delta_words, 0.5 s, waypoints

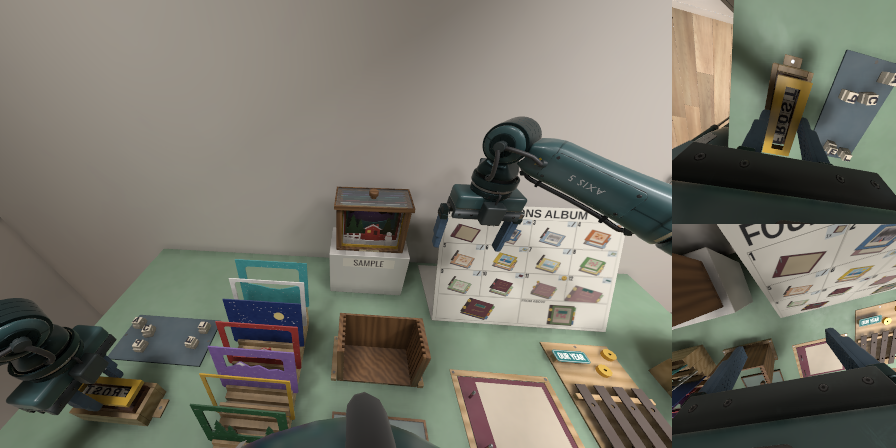R 268 340 377, 0 100 0, 99 0 -10, 110. L -418 507 169, -1 100 1, 7 -1 100, 39. Base. Camera 591, 0 61 79, 100 0 0

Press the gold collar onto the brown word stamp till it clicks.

R right 0 tipaway 0 L down 17 near 1 tipright 1 close 9 B500500500
